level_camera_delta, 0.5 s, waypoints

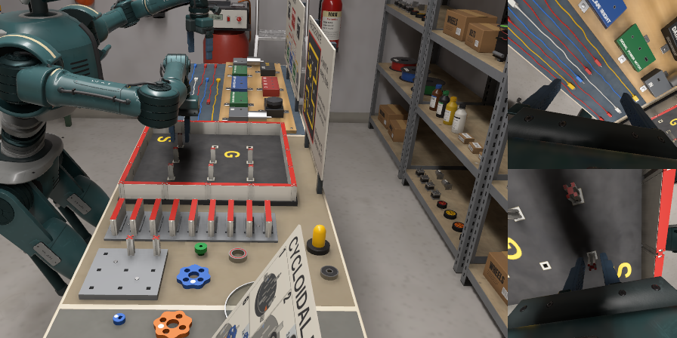R -197 558 1312, 0 100 0, -100 0 -1, 29. L -177 410 1724, 0 100 0, 59 0 -81, 110. Base. Camera 1448, 1 45 90, 100 -3 0

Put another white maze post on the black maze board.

R499454479 L500500500
